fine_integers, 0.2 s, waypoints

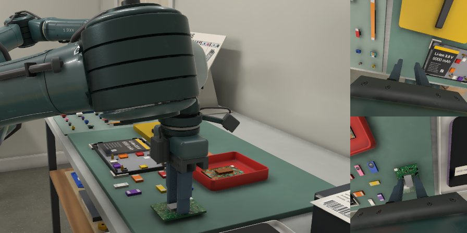R 387 -219 35, -1 0 -100, 1 -100 0, 28. L 399 241 84, 0 0 -100, 0 -100 0, 32. Base. Camera 118 -780 341, 41 88 -25, 91 -42 2
38677,-21867,3456,31369,103,-96,2808,39896,24057,8402,31390,18,-16,3200,0,0,0

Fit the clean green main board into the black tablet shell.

38670,-21866,3453,31391,99,-124,1409,39898,24063,8401,31381,25,-42,3200,18,4,0
